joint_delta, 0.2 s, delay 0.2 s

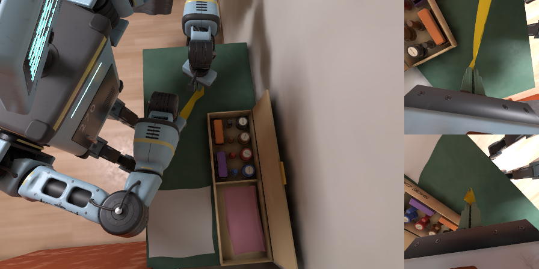R joints 108 5 -100 108 -88 83 25, 321 38 170, 0 -6 -100, -98 20 -1, 2. L joints 108 59 -102 129 88 -78 -33, 354 231 168, -1 -7 -100, -98 22 0, 2. Torso joints 491. Base. Camera 517 -165 1039, -9 25 -96, 94 35 0

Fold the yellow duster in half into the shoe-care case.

R500500500500500500500498 L500500500500500500500498 B500500500
